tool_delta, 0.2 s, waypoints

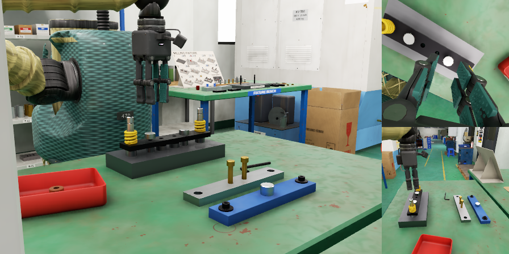R -90 104 911, 0 100 -1, -61 -1 -80, 34. Base. Camera 1125, 0 19 98, 100 0 0

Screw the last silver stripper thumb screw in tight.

R498507514500500459500 B500500500
